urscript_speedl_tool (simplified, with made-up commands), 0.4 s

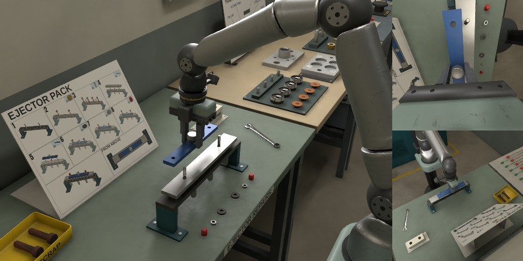R -2 628 1028, 0 100 0, 86 0 -52, 32. Camera 795, 1 50 86, 100 -1 0

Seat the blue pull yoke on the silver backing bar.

speedl(in_tool([0.014, 0.064, -0.005, 0.00, 0.00, 0.00]), a=5)
rq_move(255)
